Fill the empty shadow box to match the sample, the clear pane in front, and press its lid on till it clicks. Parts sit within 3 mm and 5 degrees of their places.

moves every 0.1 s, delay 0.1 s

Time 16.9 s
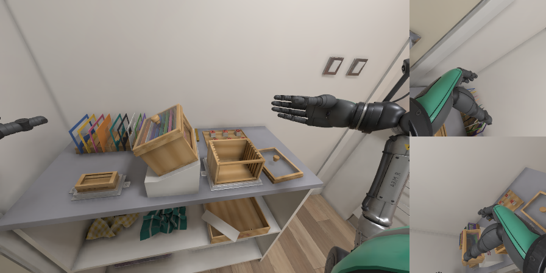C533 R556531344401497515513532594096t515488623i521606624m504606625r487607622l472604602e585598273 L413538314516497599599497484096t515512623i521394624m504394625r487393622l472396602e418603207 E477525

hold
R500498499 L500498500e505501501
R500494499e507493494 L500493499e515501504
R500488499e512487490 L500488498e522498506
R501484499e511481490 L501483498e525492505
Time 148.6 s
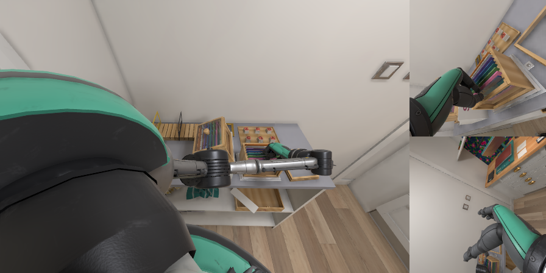C546 R644529236477497597592532523096t515488623i521606624m504606625r487607622l472604602e580587159 L568636343457590508507512401000t515460625i516448626m507456567r490458559l479461554e506585302 E545546

Lt501496499i501505499l500501500
hold
Lt501497499i501503499
Lt500499500i500501500l501499500
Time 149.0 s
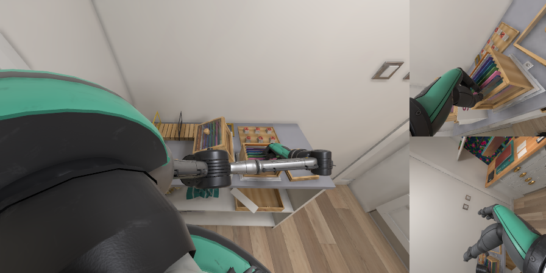C546 R644529236477497597592532523096t515488623i521606624m504606625r487607622l472604602e580587159 L568636343457590508507512401000t515460624i517447626m507456567r490458559l479462554e506585302 E545546

L500501499t500501500i499500500l500499500
L500501498t500502500i499499500
L499500498t501503500i500499500
L499499498t501504500i500498500
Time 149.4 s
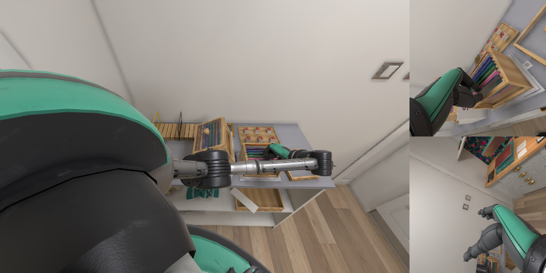C546 R644529236477497597592532523096t515488623i521606624m504606625r487607622l472604602e580587159 L568636343457590508507512401000t514459624i516445627m507456567r490458559l478461554e506585302 E545546

L500498497t501508500i499492500m500500501r500501501l501500501
L500493497t500510501i498489500m500500504r500502503l501500502
L499487498t500507500i499492497m500500506r500501505
L499477500t500501500i499493496l500500502
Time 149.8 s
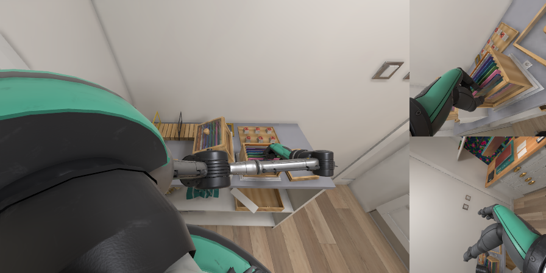C546 R644529236477497597592532523096t515488623i521606624m504606625r487607622l472604602e580587159 L568634342457590508507512401006t515468624i515439627m507456569r490460561l479461555e505586302 E545546

L500470501500501500500t500498500i500499499r500499503l500500502
L502468502500508501500i500503501m500500502r500500502
L504470502501516502500t500498500l501500502
L506482502501526502500r500500501
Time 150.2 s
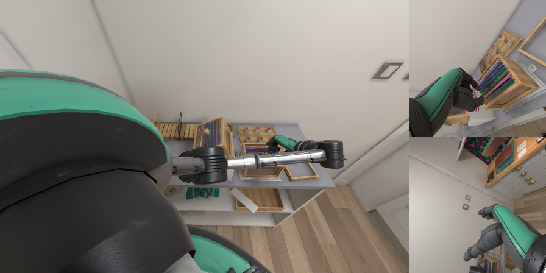C546 R644529236477497597592532523096t515488623i521606624m504606625r487607622l472604602e580587159 L568622343458590512499512401006t515468624i515437625m507456573r490459565l478461557e504585305 E545546

L508494503500535503500r500500501l500500502
L508500503501538503500l500500501e468504521
L508501503501539503500
L508501504500539503500
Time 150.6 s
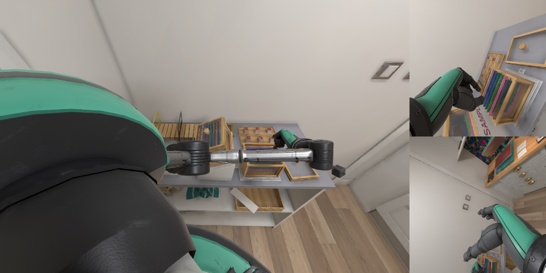C546 R644529236477497597592532523096t515488623i521606624m504606625r487607622l472604602e580587159 L572618345465588533450512414004t515467624i515439625m507456574r490459566l478461559e493587313 E545546

L508501505500539503500
L508501505500539502500
L507501505500539502500
L507500505500539502500e471483522
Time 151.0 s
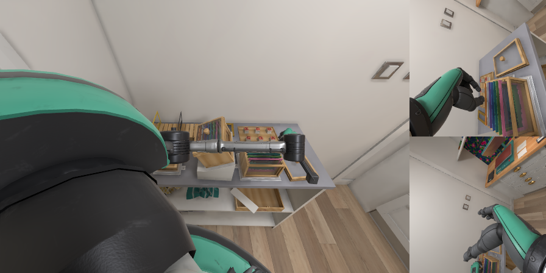C546 R644529236477497597592532523096t515488623i521606624m504606625r487607622l472604602e580587159 L577619347485586548410509457004t515467624i515439625m507456574r490459566l478461559e479585321 E545546

L507500506500539502500e476478522
L508500507500539502500e482476521
L508500507500538503500
L507500508499536503500
